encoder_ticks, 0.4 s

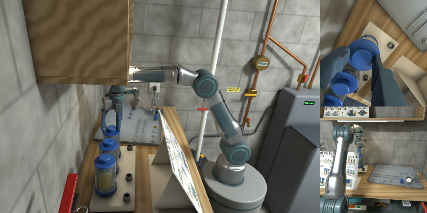R joints -28 26 67 0 87 -109, 554 283 193, 0 0 -100, -68 -74 0, 53. Torso joints 32. Base. Camera 51 1014 720, 34 -84 -42, -91 -40 7
1726,2347,2807,2051,3035,805,53,32,0,0,2048

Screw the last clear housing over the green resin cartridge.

1739,2377,2763,2048,3050,281,53,32,0,0,2048
